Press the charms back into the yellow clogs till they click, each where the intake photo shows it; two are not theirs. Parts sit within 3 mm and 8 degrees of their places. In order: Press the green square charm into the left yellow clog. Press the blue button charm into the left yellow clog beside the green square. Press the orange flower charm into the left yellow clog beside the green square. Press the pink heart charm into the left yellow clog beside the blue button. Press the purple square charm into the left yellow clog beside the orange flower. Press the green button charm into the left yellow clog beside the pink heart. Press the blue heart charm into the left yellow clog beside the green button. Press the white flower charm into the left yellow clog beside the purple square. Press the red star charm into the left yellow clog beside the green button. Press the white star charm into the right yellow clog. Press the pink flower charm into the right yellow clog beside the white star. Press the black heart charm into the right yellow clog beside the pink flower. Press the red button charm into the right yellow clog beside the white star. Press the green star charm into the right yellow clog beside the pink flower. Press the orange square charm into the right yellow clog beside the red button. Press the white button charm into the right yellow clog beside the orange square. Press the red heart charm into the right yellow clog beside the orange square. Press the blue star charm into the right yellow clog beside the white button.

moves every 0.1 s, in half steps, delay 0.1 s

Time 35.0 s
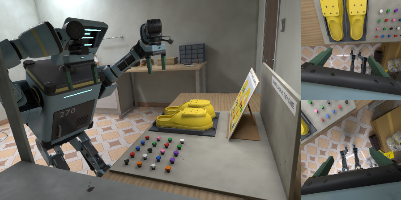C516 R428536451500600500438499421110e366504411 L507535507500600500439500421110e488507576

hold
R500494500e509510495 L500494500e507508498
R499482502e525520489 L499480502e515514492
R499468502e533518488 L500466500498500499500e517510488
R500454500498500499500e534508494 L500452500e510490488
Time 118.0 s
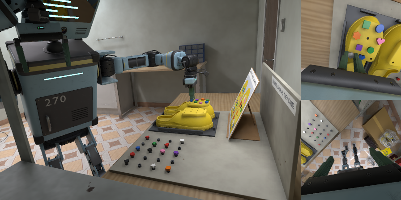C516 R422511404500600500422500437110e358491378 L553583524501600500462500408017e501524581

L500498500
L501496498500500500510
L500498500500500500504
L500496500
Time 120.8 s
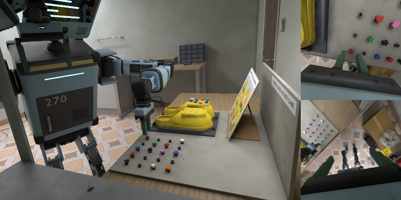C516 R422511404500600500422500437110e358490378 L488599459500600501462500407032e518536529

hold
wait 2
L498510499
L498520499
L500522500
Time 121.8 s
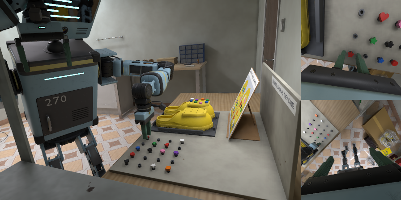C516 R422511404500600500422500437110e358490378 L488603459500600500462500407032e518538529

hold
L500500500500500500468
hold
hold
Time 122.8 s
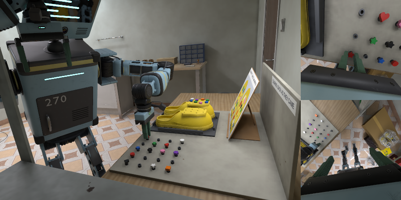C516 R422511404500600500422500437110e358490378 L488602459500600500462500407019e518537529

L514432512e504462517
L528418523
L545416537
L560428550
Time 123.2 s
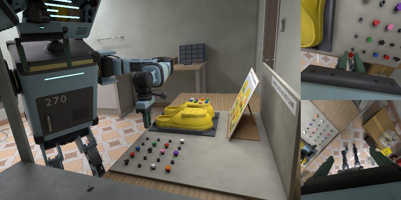C516 R422511404500600500422500437110e358490378 L492587463500600500462500407019e518529537

L569442558
L575454563
L580464566
L584474567501500498500
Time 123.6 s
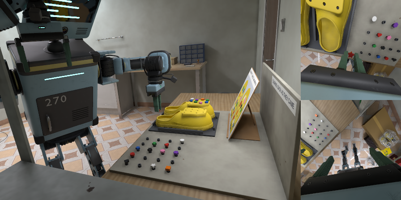C516 R422511404500600500422500437110e358490378 L507575475499600500462499407019e515525554

L584482567
L585490570
L585494570501502498500
L585498570
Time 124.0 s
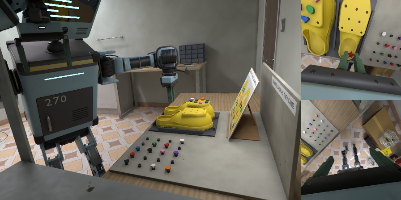C516 R422511404500600500422500437110e358490378 L525571490499600500462500408019e510524567

L583504566
L575510560
L563514552
L545516537
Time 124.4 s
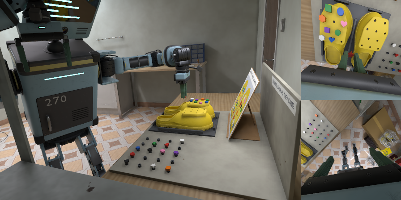C516 R422511404500600500422500437110e358490378 L542572504499600500461500408019e507524573

L525514520
L511508509
hold
hold
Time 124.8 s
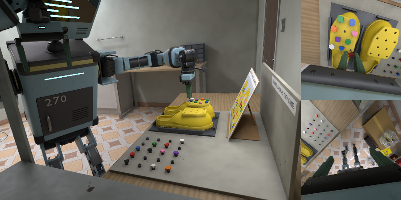C516 R422511404500600500422500437110e358490378 L547575509500600500461500408019e506524574

hold
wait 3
L500512500
L500524500
L500528500
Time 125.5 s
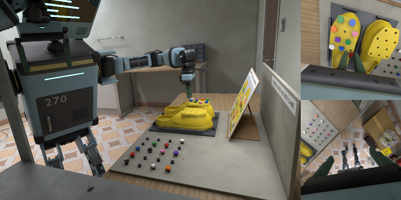C516 R422511404500600500422500437110e358490378 L547575508500600500461500408019e506525574

L500524500
L500518500
L500514500
L500510500
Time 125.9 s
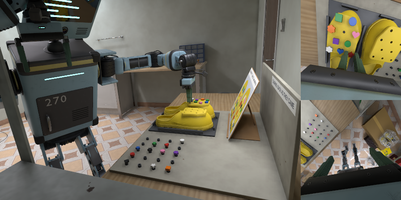C516 R422511404500600500422500437110e358490378 L547581509500600500461500408019e506525574

L500508500
hold
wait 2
L500512500
L500522500
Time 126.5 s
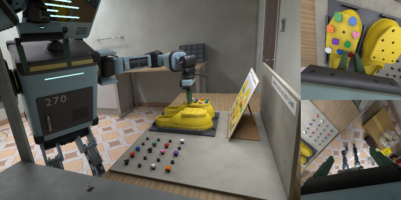C516 R422511404500600500422500437110e358490378 L546582509500600500461500408019e506525574

L500528500
L500534500
L500534500
hold
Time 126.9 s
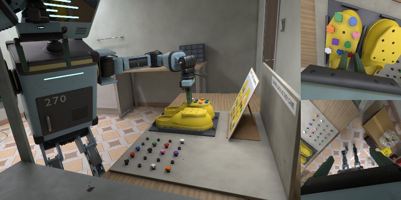C516 R422511404500600500422500437110e358490378 L547583509501600500462500408019e506525574

hold
hold
L500514500
L500500500
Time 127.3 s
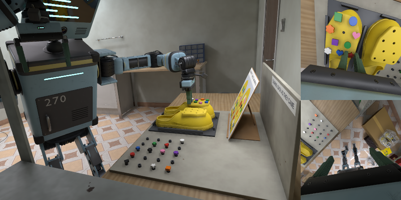C516 R422511404500600500422500437110e358490378 L547583509501600500462500408019e506525574

L500496500
L500494500500500500510
L498496499500500500504
L498496499
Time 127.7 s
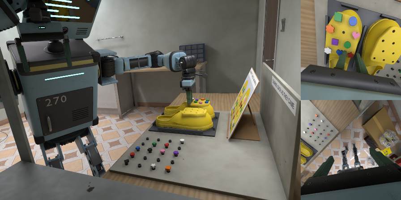C516 R422511404500600500422500437110e358490378 L547582508500600500461500408029e506525574

L500490500
L498480496
L488476474
L474478447500500500509
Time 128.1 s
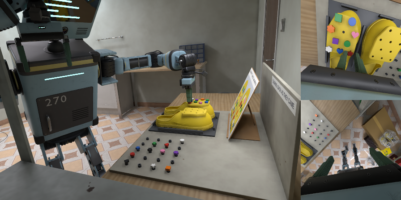C516 R422511404500600500422500437110e358490378 L546579508500600500462500408023e506525574

L463488422
L455496410
L451502405
L451506405
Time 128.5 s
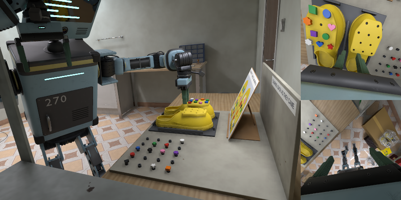C516 R422511404500600500422500437110e358490378 L537577488500600500461500408032e513527561

L451508402e526506422
L453510404499500502500
L453510404
L451512405
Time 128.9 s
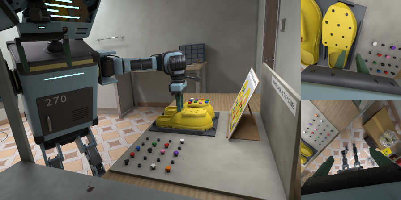C516 R422511404500600500422500437110e358490378 L528579470500600500461500408032e517528548

L453512406
L451514405
L451516405
L453518406
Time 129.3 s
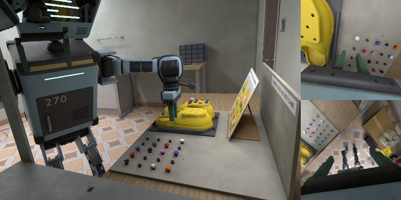C516 R422511404500600500422500437110e358490378 L517581449500600500461500408032e519532528

L453518406
L453520406e479506407
L452522408499498502500e473504407
L452524408
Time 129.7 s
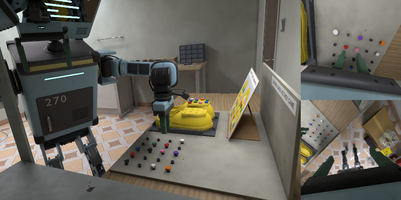C516 R422511404500600500422500437110e358490378 L506586426500600500462500408032e514534503

L453530409
L456534412
L462536424
L469538438
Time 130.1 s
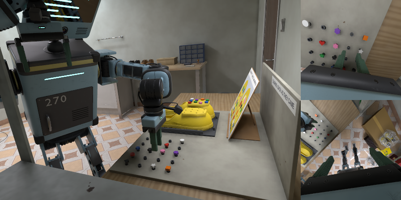C516 R422511404500600500422500437110e358490378 L497593408500600500462500407032e504537484

L481534461
L491526482
L499514494
hold
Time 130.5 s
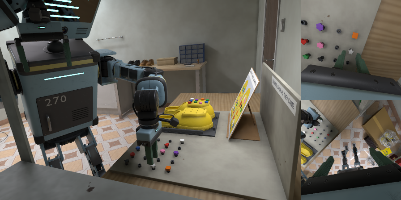C516 R422511404500600500422500437110e358490378 L494598402500600500462500407032e500539479

hold
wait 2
L499510502
L499520502
L499524502
